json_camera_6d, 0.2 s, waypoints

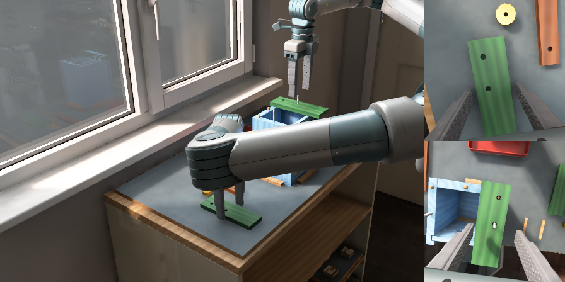R 281 -166 1470, 4 89 45, 65 -37 67, 72. L 54 193 1330, 4 89 46, 65 -37 66, 76. Base. Camera 816, -4 -89 -45
{"right": {"position": [0.281, -0.166, 1.470], "rotation": [-0.760, -0.270, 0.592, 0.649, -0.368, 0.665], "gripper": 0.072}, "left": {"position": [0.054, 0.193, 1.330], "rotation": [-0.759, -0.267, 0.593, 0.649, -0.371, 0.664], "gripper": 0.076}, "base": [0.000, 0.000, 0.000]}

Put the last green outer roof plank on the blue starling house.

{"right": {"position": [0.297, -0.213, 1.511], "rotation": [-0.760, -0.268, 0.592, 0.649, -0.369, 0.665], "gripper": 0.076}, "left": {"position": [0.054, 0.200, 1.333], "rotation": [-0.759, -0.267, 0.594, 0.649, -0.372, 0.663], "gripper": 0.047}, "base": [0.000, 0.000, 0.000]}
